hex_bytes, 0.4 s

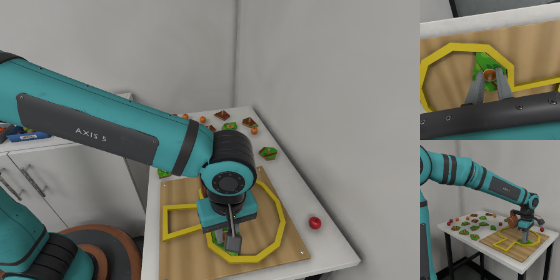R 19 454 243, 0 100 0, -96 0 -28, 22. Base. Camera 483, -2 60 80, 100 4 0

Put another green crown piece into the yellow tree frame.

6D98106FE7FC7FE81CCD9800800800
